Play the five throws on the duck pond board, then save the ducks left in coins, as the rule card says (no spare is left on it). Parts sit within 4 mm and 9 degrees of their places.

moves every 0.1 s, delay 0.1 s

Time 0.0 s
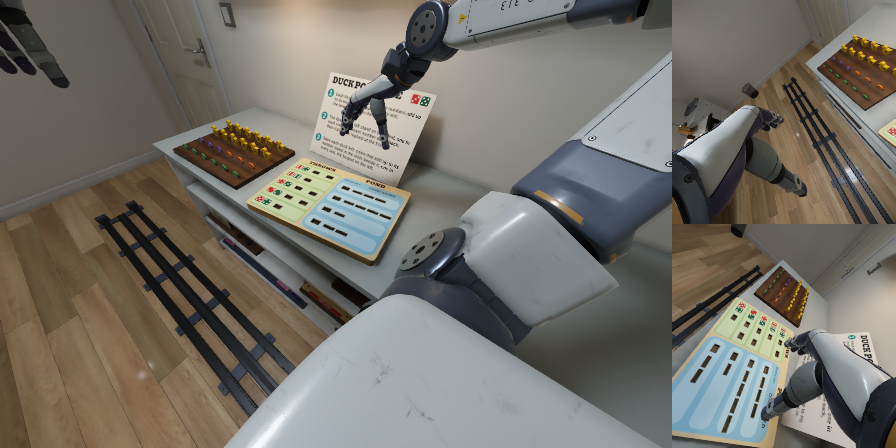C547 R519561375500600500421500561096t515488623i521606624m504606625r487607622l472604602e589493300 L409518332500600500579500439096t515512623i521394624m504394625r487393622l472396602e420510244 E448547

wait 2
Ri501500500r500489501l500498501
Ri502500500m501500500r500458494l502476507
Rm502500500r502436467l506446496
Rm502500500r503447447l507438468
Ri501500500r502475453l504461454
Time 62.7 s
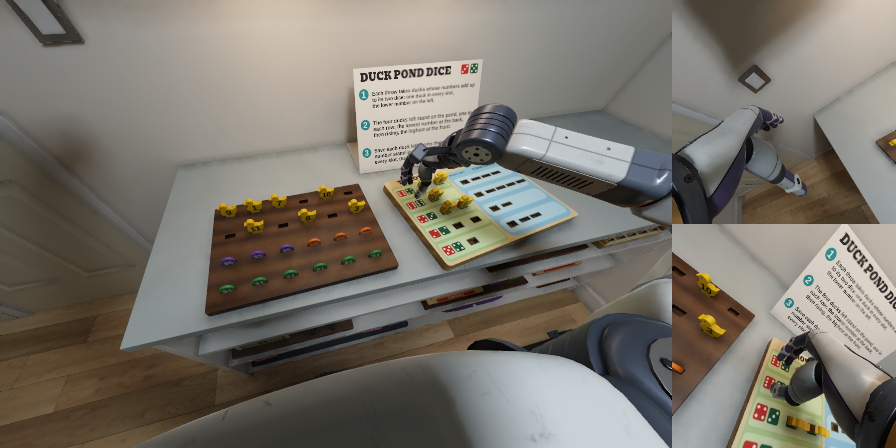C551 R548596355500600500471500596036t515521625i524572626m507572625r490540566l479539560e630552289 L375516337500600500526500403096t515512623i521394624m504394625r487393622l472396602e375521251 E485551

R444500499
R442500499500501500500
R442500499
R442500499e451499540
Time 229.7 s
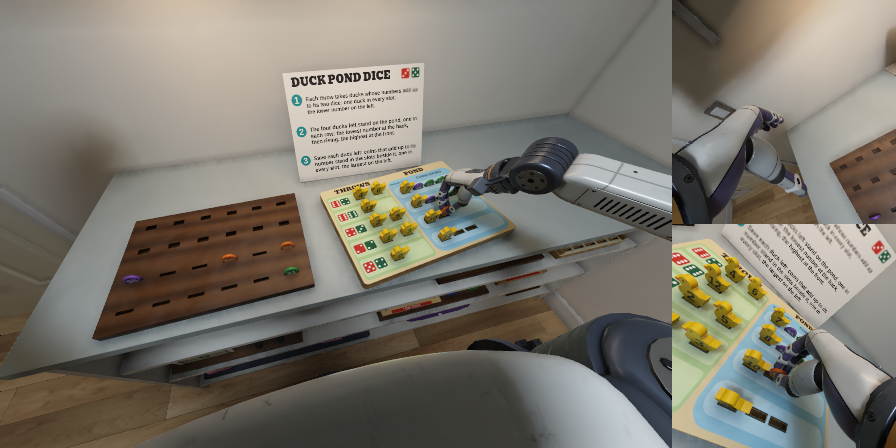C551 R574606347500600500462500592001t515537624i524554625m506553625r490542556l478541551e640550263 L375516337500600500526500403096t515512623i521394624m504394625r487393622l472396602e375520251 E485551

R500506500
R500506500
R500506500
R500506500
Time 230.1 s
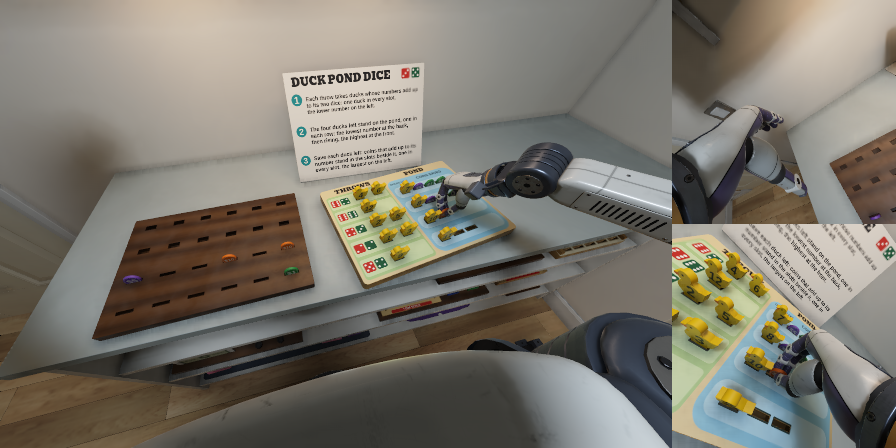C551 R575608347500600500462500592001t515537624i524554625m506553625r490542556l478541551e640550264 L375516337500600500526500403096t515512623i521394624m504394625r487393622l472396602e375520251 E485551

R500505500
Rt500514495i499494498m500492495r500501500l500501500
R500501500
hold
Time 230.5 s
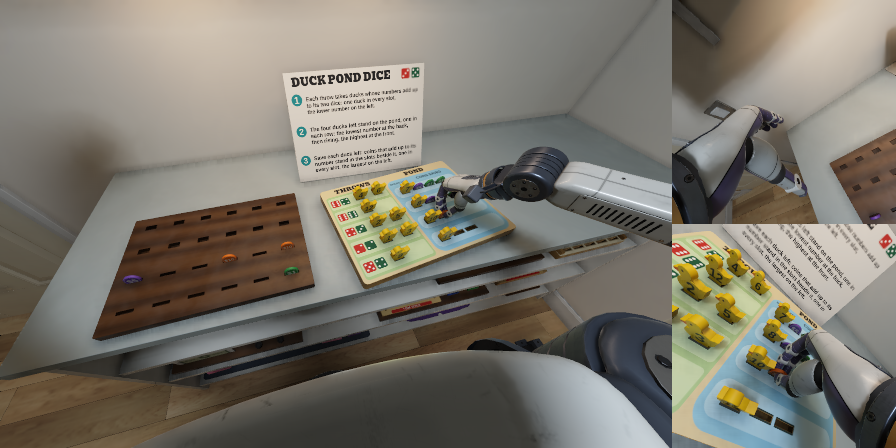C551 R574610347500600500462500592001t515537624i524554625m506553625r490543556l478541551e640550264 L375516337500600500526500403096t515512623i521394624m504394625r487393622l472396602e375520251 E485551

hold
Rt500509497i499496499m499495498
R500500500t500502500i500499500m500499500
R500499500t500498500i500502500m500501500
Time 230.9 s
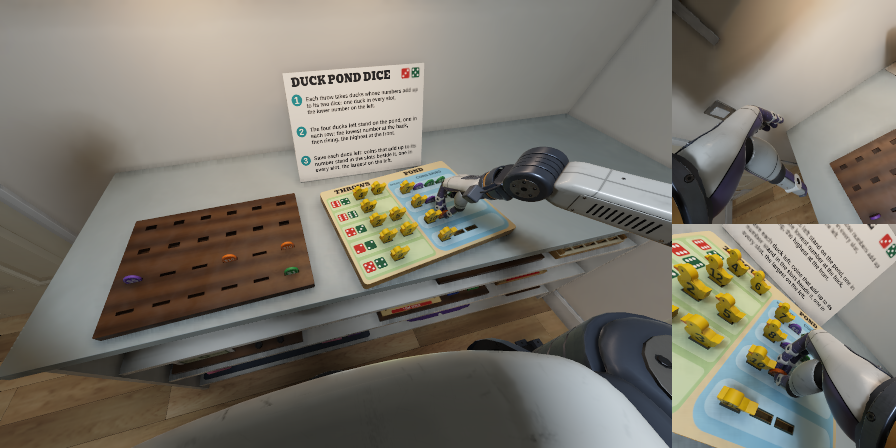C551 R574610347500600500462500592002t515537624i524554626m506554625r490543556l478542551e640550264 L375516337500600500526500403096t515512623i521394624m504394625r487393622l472396602e375520251 E485551

R500498500t500497500i500504500m500503500
R500493500t500494499i501510500m500508499r500499501l500499501
R500486500t500486500i500514500m500515500r500498503l501498503
R497476499t500490500i500511500m500512500r500497505l501497504
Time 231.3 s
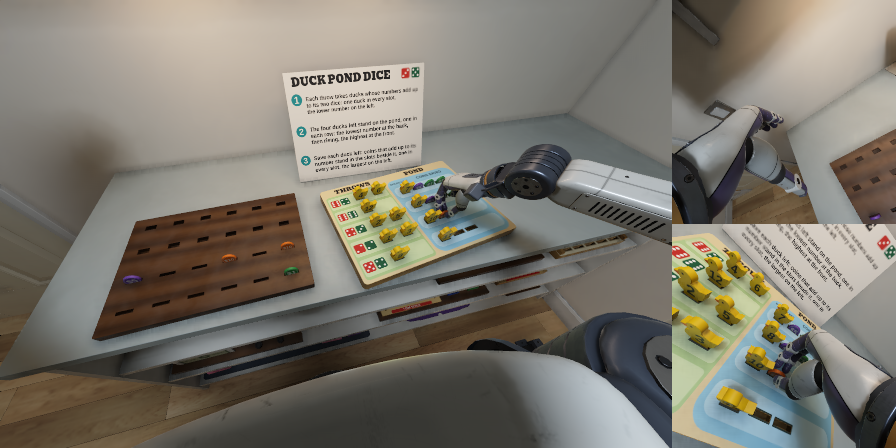C551 R574608347500600500462500592012t515533624i524560626m507559625r490543557l478541552e640550264 L375516337500600500526500403096t515512623i521394624m504394625r487393622l472396602e375520251 E485551

R491470498i499506500r500498506l501499505
R475471496t501500500r500500504
R458479493500501500500t500501500r500500502l501499503
R447489493r500500502l500500502
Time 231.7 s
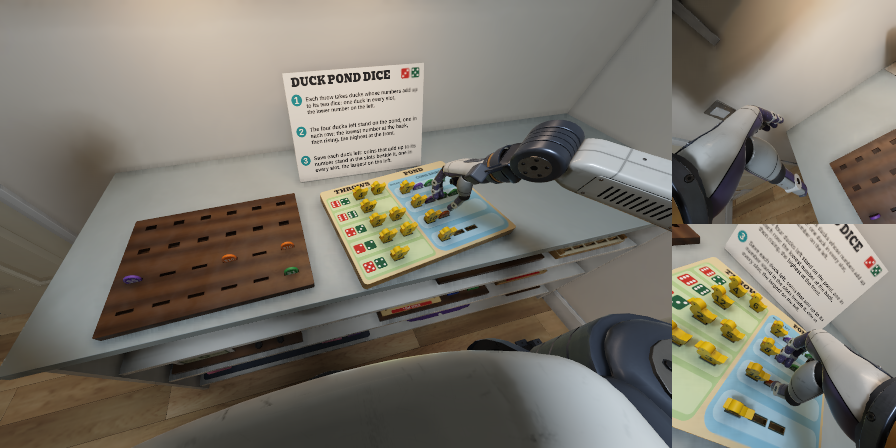C551 R568597345500600500462500592029t515524624i524569626m507569625r490541563l479540557e639550266 L375516337500600500526500403096t515512623i521394624m504394625r487393622l472396602e375520251 E485551

R443496495500502500500l500500502e483498550 Le499500500
R442500496r500500502e477496554
R443499496500502500500r500500502e472495556
R443500493e466498556
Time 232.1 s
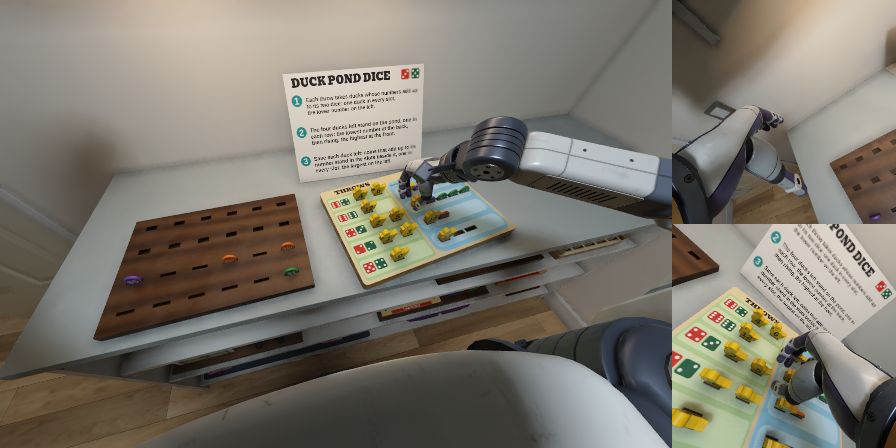C551 R545596343500600500464500593029t515525624i524569626m507569625r490540565l479539559e633550285 L375516337500600500526500403096t515512623i521394624m504394625r487393622l472396602e375521251 E485551

R443500491500502500500e460497555
R444501487e455497552
R445500484500501501500e452498547
R446500481500501501500e449497543
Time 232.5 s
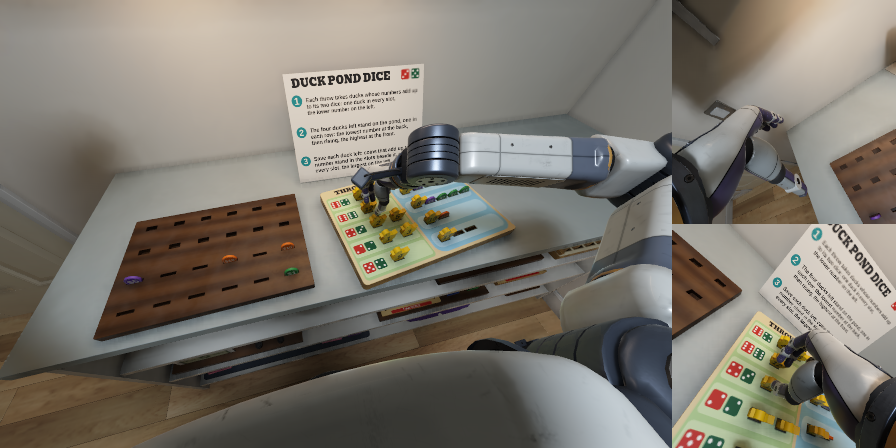C551 R522596339500600500466500594029t515525624i524569626m507569625r490540566l479539559e617549307 L375517337500600500526500403096t515512623i521394624m504394625r487393622l472396602e375521251 E485551

R447500479500502500500e443497541
R447500478e438496536
R446500479500502500500e435497531 Le500499499
R447501481e435499525
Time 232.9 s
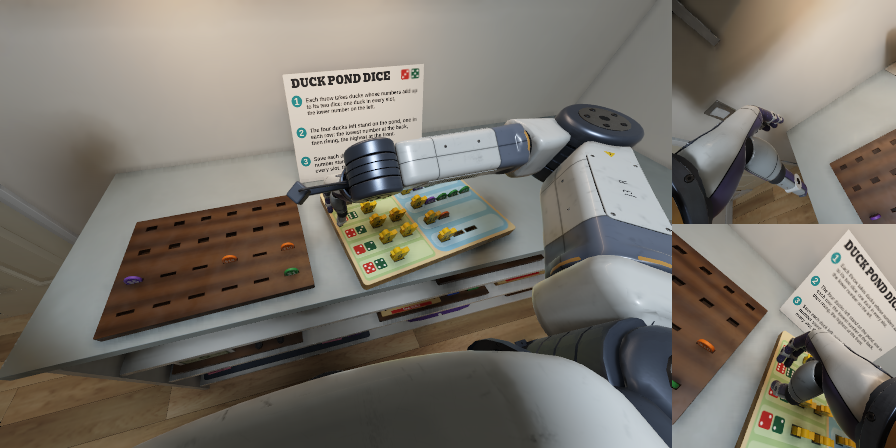C551 R500595330500600500468500595029t515525624i524569626m507569625r490540566l479539559e593547323 L375516337500600500526500403096t515512623i521394624m504394625r487393622l472396602e375520251 E485551

R446500483500502500500e435498520
R450508485e440503513
R455514488500501500500e446507507
R468519493500501500500
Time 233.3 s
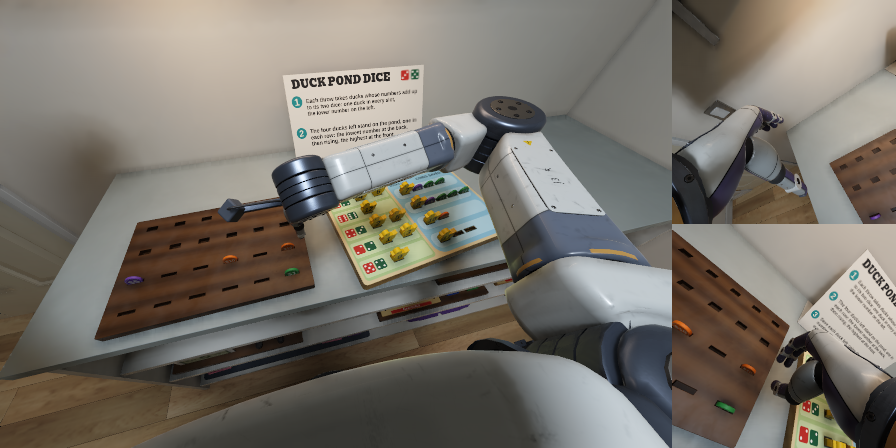C551 R480598323501600500470500596029t515525624i524569626m507569625r490540566l479539559e567548331 L375517337500600500526500403096t515512623i521394624m504394625r487393622l472396602e375521251 E485551

R482521496500502501500
R493516498500502501500
R498510499
R500504500500501500500
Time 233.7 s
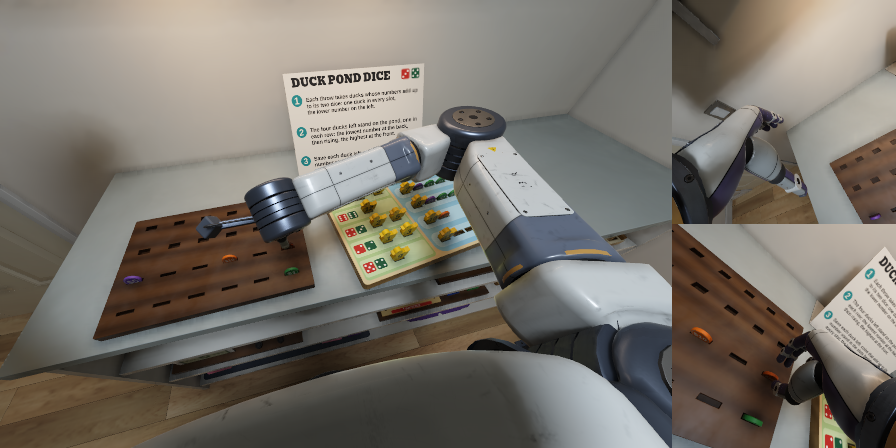C551 R472605321500600500473500596029t515525624i524569626m507569625r490540566l479539559e555552332 L375516337500600500526500403096t515512623i521394624m504394625r487393622l472396602e375521251 E485551

hold
hold
hold
R500505500t500505500i500494500m500496500
R500511501
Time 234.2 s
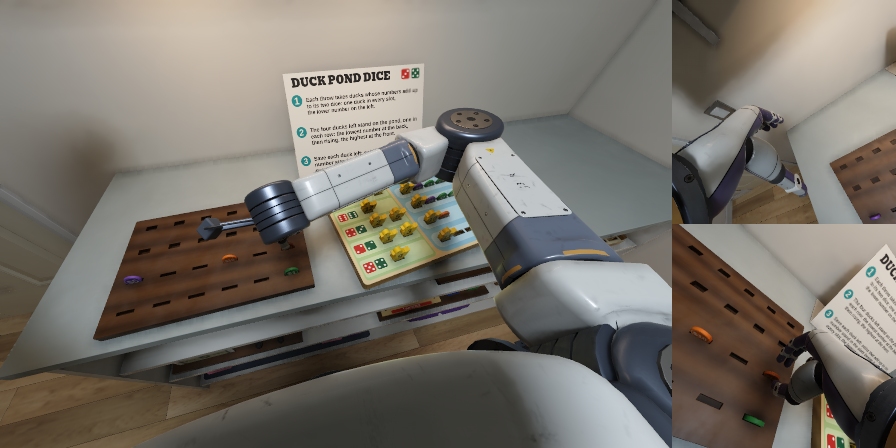C551 R473605322500600500473500596029t515525624i524569626m507569625r490540566l479539559e555553332 L375516337500600500526500403096t515512623i521394624m504394625r487393622l472396602e375521251 E485551

R500514500i500494500m500496500
R501513500t500504500i500494500m500495500
R500509500t500503500i500494500
R500506500t500504500i500494500m500495500
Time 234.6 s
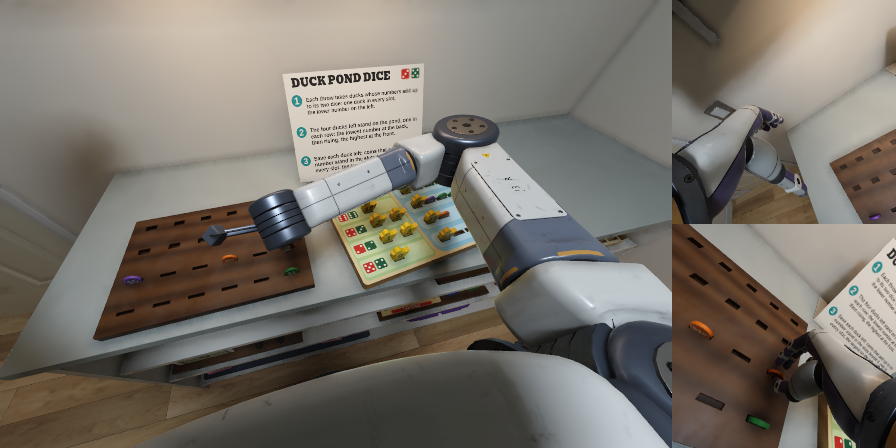C551 R473610322500600500473500596018t515530624i524562626m507564625r490540566l479539559e555555332 L375516337500600500526500403096t515512623i521394624m504394625r487393622l472396602e375521251 E485551

R500503500t500504500i500494500m500495500
Rt500504500i500494500m500495500
Rt500504500i500494499m500495500
Rt500504500m500495500
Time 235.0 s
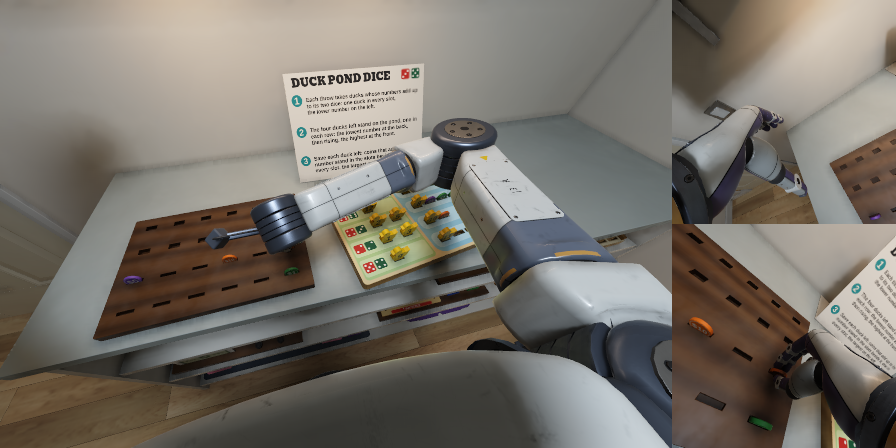C551 R473612322500600500473500596006t515535624i524555626m507558625r490540566l479539559e555556332 L375516337500600500526500403096t515512623i521394624m504394625r487393622l472396602e375521251 E485551

Rt500499500i500498499m500495500
Rt500502500m500499500
Rt501508498i499496499m499499499r500500499
Rt501515496i498494498m499498498r500500497l500500497
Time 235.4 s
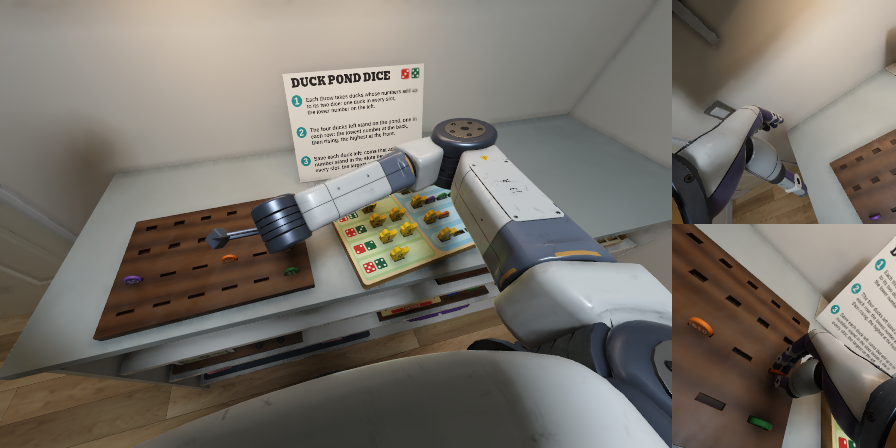C551 R473612322500600500473500596004t515534625i524553626m507553626r490540566l479539559e555556332 L375516337500600500526500403096t515512623i521394624m504394625r487393622l472396602e375521251 E485551

Rt501516494i497491497m499495497l501500497
Rm500494497r500500497
Ri498490496m500492496r500500497l501501498
R500499500l500500498
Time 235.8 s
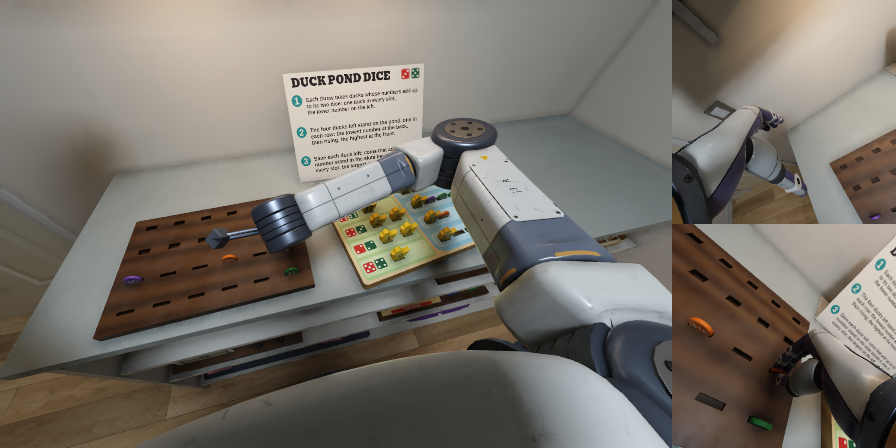C551 R473612322500600500473500596001t515538624i524553626m506554625r491540563l479539556e555556332 L375516337500600500526500403096t515512623i521394624m504394625r487393622l472396602e375521251 E485551

R500495500m499493497r500500497l500500498
R500489499t502515495r499500497l500500498
R500480499e501487501
R503471500r500501497l500501498e504481501
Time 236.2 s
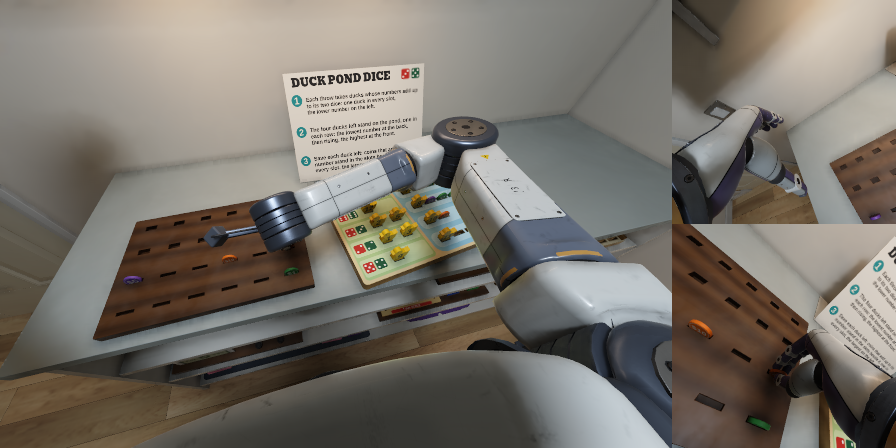C551 R473610322500600500473500596001t515537624i525552626m506554625r490540560l479540554e555555332 L375516337500600500526500403096t515512623i521394624m504394625r487393622l472396602e375521251 E485551

R515464502500499500500e518478500 Le500500500
R530465503e534478498
R545475506500499500500i497492497r499501499l500501499
R553487509500498500500
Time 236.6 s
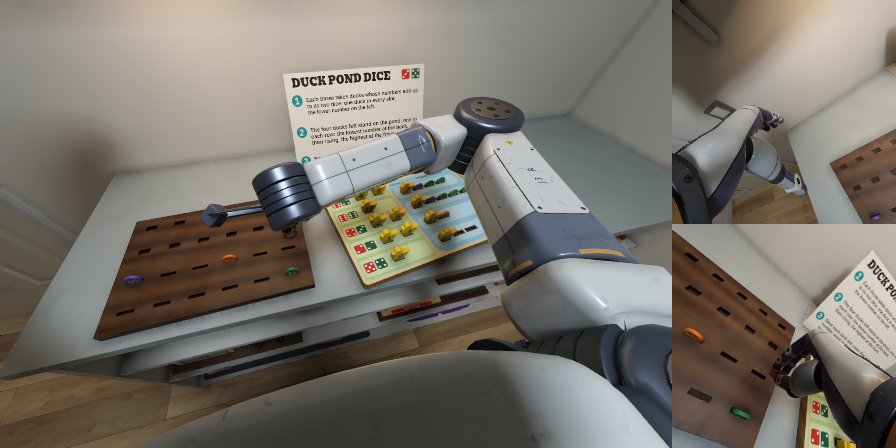C551 R479597322500600500473500596001t515537624i525552625m506554625r491541557l479541552e562547332 L375516337500600500526500403096t515512623i521394624m504394625r487393622l472396602e375521251 E485551

R556495515
R555500520500498500500i497491497r500502499
R553501523e568501470
R553500525500499500500
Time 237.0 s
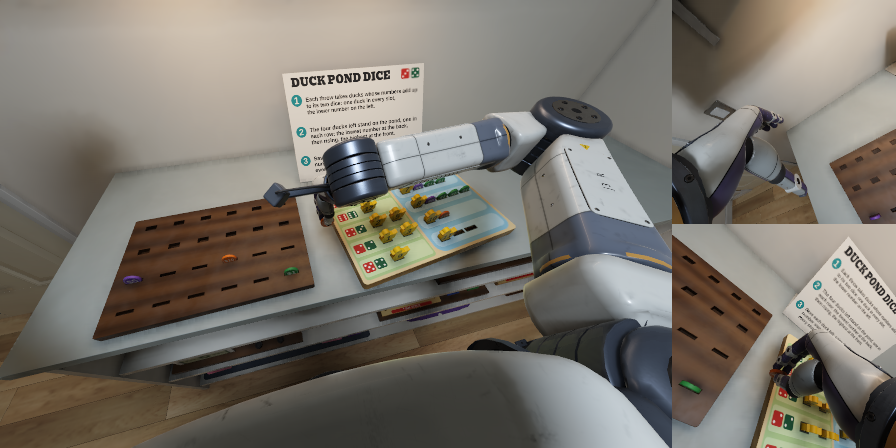C551 R500593328500600500470500595001t515537624i524552626m506554625r490542556l478542551e589547326 L375516337500600500526500403096t515512623i521394624m504394625r487393622l472396602e375521251 E485551

R554499523500499499500
R555500520500498499500
R556500515500498500500
R557500511
